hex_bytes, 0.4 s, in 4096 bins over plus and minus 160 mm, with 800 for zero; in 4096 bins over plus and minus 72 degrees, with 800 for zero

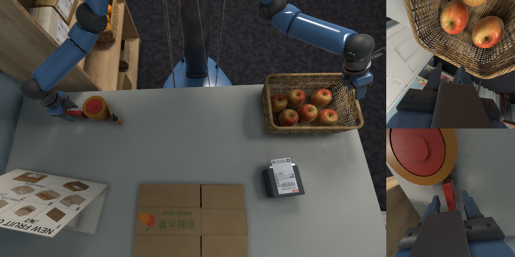R -575 837 342, 0 100 0, -1 0 -100, 56. L 599 705 364, 52 82 -23, -8 31 95, 41. Base. Camera 879, -3 95 30, 100 3 0

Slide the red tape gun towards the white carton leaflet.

8027FE8D48008008009B38008008008008008008F0800800800
